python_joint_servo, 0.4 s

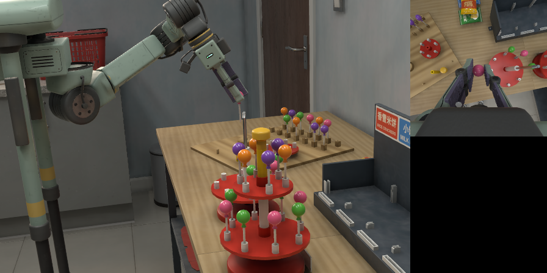R joints -31 112 62 117 87 98 102, 642 -232 266, 49 -10 -87, -21 -98 -1, 22. Torso joints 616. Base. Camera 358 -1520 544, 14 95 -28, 98 -17 -6
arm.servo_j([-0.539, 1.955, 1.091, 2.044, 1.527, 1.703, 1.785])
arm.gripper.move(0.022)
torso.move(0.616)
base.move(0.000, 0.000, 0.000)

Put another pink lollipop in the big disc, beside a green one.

arm.servo_j([-0.303, 1.991, 1.165, 2.014, 1.540, 1.673, 1.698])
arm.gripper.move(0.017)
